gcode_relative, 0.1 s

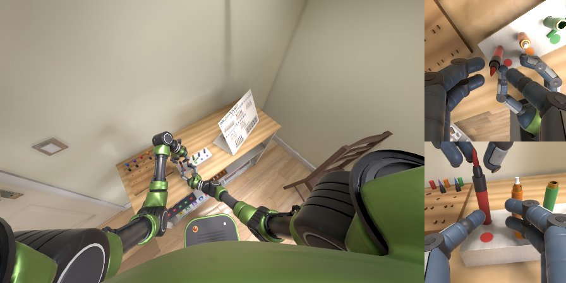R 482 104 69, 89 43 -11, 44 -90 0, 23, tips 0 -21 145, 12 19 146, -12 19 146. L 503 129 135, 2 13 -99, -17 -98 -13, 24, tips 0 21 146, 12 -20 147, -12 -20 147. Base. Camera 101 -10 940, 54 -8 -84, -15 -99 0

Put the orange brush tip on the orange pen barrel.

T1 G91 G1 X4.6 Y-7.9 Z0.2
T2 G91 G1 X2.9 Y10.5 Z9.6 A0.0 B-0.3 C1.3 S25.1
